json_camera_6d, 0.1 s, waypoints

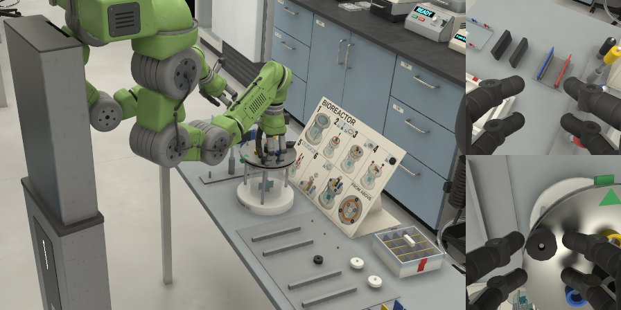R 109 6 1720, -3 87 48, -35 -46 82, 31, tips 19 -23 147, 18 24 146, -18 24 146, -18 -23 147. L -24 -179 1927, 40 42 81, 76 34 -55, 32, tips 18 24 147, 18 -24 147, -18 -25 147, -18 24 147. Base. Camera 1033, 3 -87 -49
{"right": {"position": [0.109, 0.006, 1.720], "rotation": [-0.937, 0.145, -0.319, -0.349, -0.462, 0.815], "gripper": 0.031, "thumb": [0.019, -0.023, 0.147], "index": [0.018, 0.024, 0.146], "middle": [-0.018, 0.024, 0.146], "ring": [-0.018, -0.023, 0.147]}, "left": {"position": [-0.024, -0.179, 1.927], "rotation": [0.512, -0.839, 0.184, 0.760, 0.343, -0.552], "gripper": 0.032, "thumb": [0.018, 0.024, 0.147], "index": [0.018, -0.024, 0.147], "middle": [-0.018, -0.025, 0.147], "ring": [-0.018, 0.024, 0.147]}, "base": [0.000, 0.000, 0.000]}

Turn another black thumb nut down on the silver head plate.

{"right": {"position": [0.103, 0.002, 1.725], "rotation": [-0.479, 0.415, -0.773, -0.877, -0.253, 0.408], "gripper": 0.032, "thumb": [0.019, -0.023, 0.147], "index": [0.018, 0.023, 0.146], "middle": [-0.018, 0.023, 0.147], "ring": [-0.018, -0.023, 0.146]}, "left": {"position": [-0.024, -0.179, 1.926], "rotation": [0.515, -0.837, 0.183, 0.755, 0.343, -0.558], "gripper": 0.032, "thumb": [0.018, 0.024, 0.147], "index": [0.018, -0.024, 0.147], "middle": [-0.018, -0.025, 0.146], "ring": [-0.018, 0.024, 0.147]}, "base": [0.000, 0.000, 0.000]}
